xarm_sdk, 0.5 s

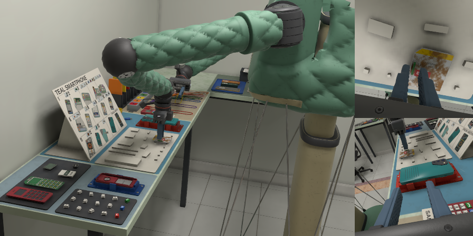R 544 -302 119, 0 94 -33, 100 1 0, 40. L 512 73 43, 2 -1 -100, 1 -100 1, 16. Base. Camera 93 1714 723, 20 -92 -33, -97 -23 7
right.set_servo_cartesian([544.3, -302.5, 118.8, 179.4, -70.5, 90.9])
right.set_gripper_position(309)
left.set_servo_cartesian([512.2, 73.1, 43.1, 179.5, -1.0, 0.3])
left.set_gripper_position(122)
base.move(0.0, 0.0, 0.0)

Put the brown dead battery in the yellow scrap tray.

right.set_servo_cartesian([544.4, -302.5, 118.8, 179.3, -70.5, 91.0])
left.set_servo_cartesian([511.3, 73.5, 36.3, 179.5, -0.8, 0.3])
